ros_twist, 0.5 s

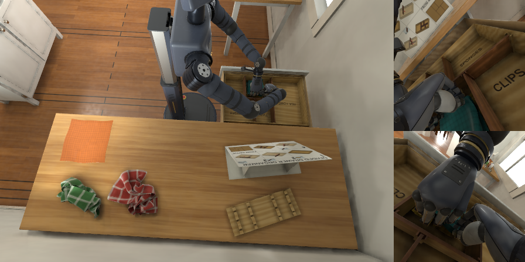R 545 -5 43, -5 2 -100, -1 100 2, 0, tips 17 39 125, 22 52 126, 4 49 125, -13 47 121, -28 49 110. L 457 -7 43, 7 -2 -100, -1 100 -2, 0, tips 14 -41 125, 20 -53 126, 4 -50 127, -13 -47 122, -28 -49 109. Base. Camera 89 -689 1202, -1 30 -95, 100 6 1

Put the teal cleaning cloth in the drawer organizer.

right_twist: {linear: {x: 0.000, y: -0.004, z: -0.005}, angular: {x: 0.00, y: 0.00, z: 0.00}}
right_gripper: {position: 0.000}
right_thumb: {thumb_x: 0.000, thumb_y: 0.000, thumb_z: 0.000}
right_index: {index_x: 0.000, index_y: 0.000, index_z: 0.000}
right_middle: {middle_x: 0.000, middle_y: 0.000, middle_z: 0.000}
right_ring: {ring_x: 0.000, ring_y: 0.000, ring_z: 0.000}
right_little: {little_x: 0.000, little_y: 0.000, little_z: 0.000}
left_twist: {linear: {x: 0.000, y: -0.006, z: -0.003}, angular: {x: 0.00, y: 0.00, z: 0.00}}
left_gripper: {position: 0.000}
left_thumb: {thumb_x: 0.000, thumb_y: 0.000, thumb_z: 0.000}
left_index: {index_x: 0.000, index_y: 0.000, index_z: 0.000}
left_middle: {middle_x: 0.000, middle_y: 0.000, middle_z: 0.000}
left_ring: {ring_x: 0.000, ring_y: 0.000, ring_z: 0.000}
left_little: {little_x: 0.000, little_y: 0.000, little_z: 0.000}
cmd_vel: {linear: {x: 0.000, y: 0.000}, angular: {z: 0.000}}
